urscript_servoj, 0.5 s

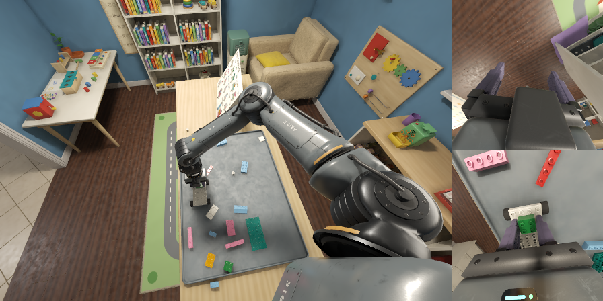R joints 82 33 -119 87 -57 -5 11, 480 -225 55, 0 0 -100, -74 -68 0, 36. L joints -12 109 -51 105 -25 5 101, 207 611 98, 0 0 -100, 0 -100 0, 94. Torso joints 562. Base. Head -55 58. Camera 200 -57 831, 31 -44 -84, -82 -58 0
servoj([1.4341, 0.5835, -2.0732, 1.5263, -0.9888, -0.0920, 0.2006]) # right
rq_move(158) # right
servoj([-0.2024, 1.9033, -0.8922, 1.8361, -0.4405, 0.0868, 1.7581]) # left
rq_move(0) # left
set_torso([0.562])
set_base([0.000, 0.000, 0.0000])
set_head([-0.9580, 1.0066])

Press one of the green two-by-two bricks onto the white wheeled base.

servoj([1.4324, 0.5819, -2.0734, 1.5216, -0.9878, -0.0890, 0.1983]) # right
rq_move(156) # right
set_base([0.000, 0.000, -0.0002])
